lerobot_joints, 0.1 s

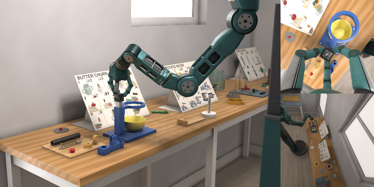R joints -34 34 94 -40 -86 -157, 571 184 209, 22 -25 -94, -96 9 -25, 31, tips 0 -22 152, 22 13 151, -22 12 151. Torso joints 768. Base. Camera -410 1504 567, 54 -82 -21, -84 -55 0
{"j1.pos": -33.7, "j2.pos": 33.6, "j3.pos": 94.0, "j4.pos": -40.4, "j5.pos": -86.1, "j6.pos": -156.9, "grip.pos": 21, "thumb_x.pos": 0.0, "thumb_y.pos": -21.7, "thumb_z.pos": 151.9, "index_x.pos": 21.9, "index_y.pos": 12.7, "index_z.pos": 151.5, "middle_x.pos": -21.6, "middle_y.pos": 12.4, "middle_z.pos": 151.5, "t1.pos": 767.5, "forward.pos": 0.0, "left.pos": 0.0, "turn_left.pos": 0.0}

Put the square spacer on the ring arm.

{"j1.pos": -33.7, "j2.pos": 31.8, "j3.pos": 92.7, "j4.pos": -40.5, "j5.pos": -83.7, "j6.pos": -154.8, "grip.pos": 11, "thumb_x.pos": 0.0, "thumb_y.pos": -15.4, "thumb_z.pos": 149.6, "index_x.pos": 7.0, "index_y.pos": 7.7, "index_z.pos": 145.5, "middle_x.pos": -5.6, "middle_y.pos": 8.5, "middle_z.pos": 145.5, "t1.pos": 767.6, "forward.pos": 0.0, "left.pos": 0.0, "turn_left.pos": 0.0}
